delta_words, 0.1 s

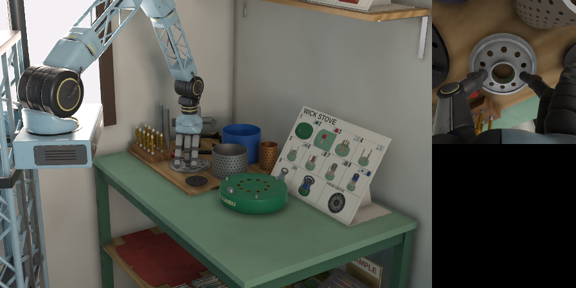R -96 871 2232, 0 100 -2, -8 -2 -100, 67, tips 0 -47 176, 30 122 160, 0 44 178, -30 125 157. Base. Camera 1717, 0 34 94, 100 -1 0

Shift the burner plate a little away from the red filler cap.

R down 5 tipaway 0 close 10t500506500i500503497m500494500r500500500 B500500500
